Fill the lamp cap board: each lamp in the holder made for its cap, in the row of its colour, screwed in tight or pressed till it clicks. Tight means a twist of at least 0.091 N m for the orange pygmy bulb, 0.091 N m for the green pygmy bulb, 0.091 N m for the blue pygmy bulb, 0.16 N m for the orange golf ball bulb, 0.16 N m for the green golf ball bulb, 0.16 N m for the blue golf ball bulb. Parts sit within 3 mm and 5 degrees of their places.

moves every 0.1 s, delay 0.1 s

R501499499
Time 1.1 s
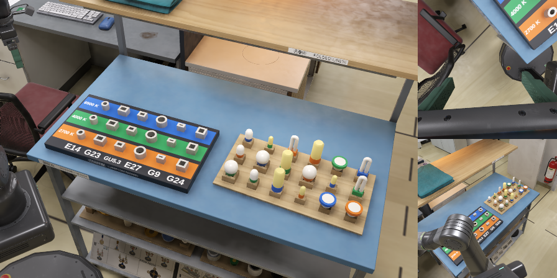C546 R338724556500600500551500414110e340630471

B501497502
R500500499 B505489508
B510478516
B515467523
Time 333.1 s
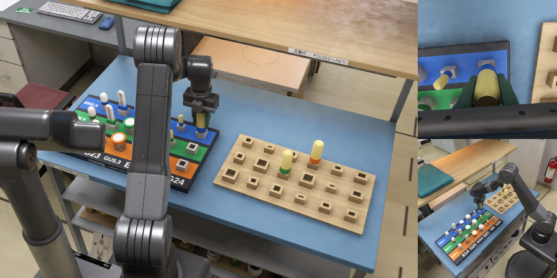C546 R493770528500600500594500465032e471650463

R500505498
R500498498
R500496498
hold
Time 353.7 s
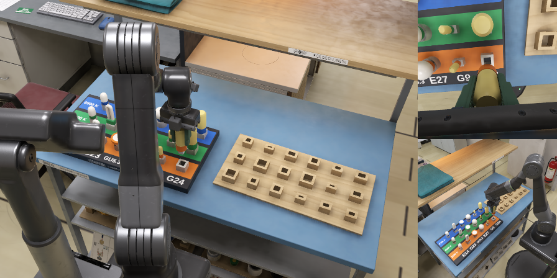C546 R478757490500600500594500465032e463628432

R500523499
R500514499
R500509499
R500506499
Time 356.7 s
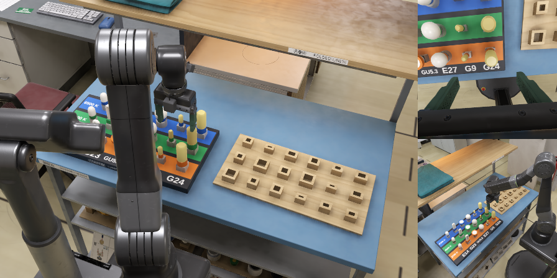C546 R475732490500600501594500465100e463622415

R462469501
R462487502
R469498502
R479500501
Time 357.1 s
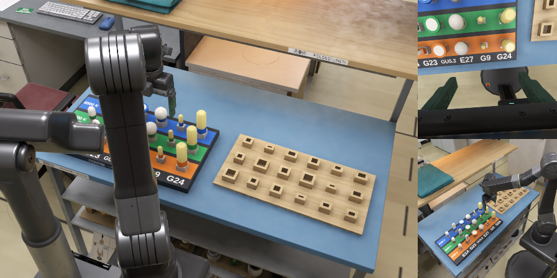C546 R459721490501600501594500465100e460620407

R490500500
R497500500
hold
hold
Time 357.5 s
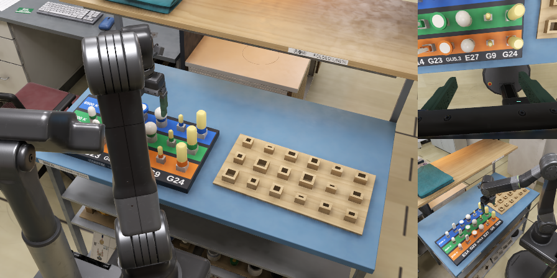C546 R455721491500600500594500465100e459621408

hold
hold
hold
hold
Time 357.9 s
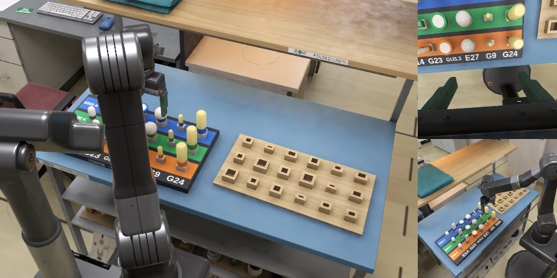C546 R455721491500600500594500465100e459621408

hold
hold
hold
hold
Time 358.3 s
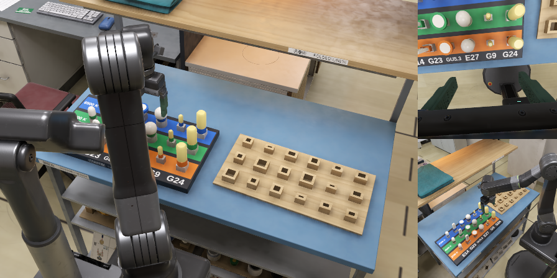C546 R455721491500600500594500465100e459621408

done
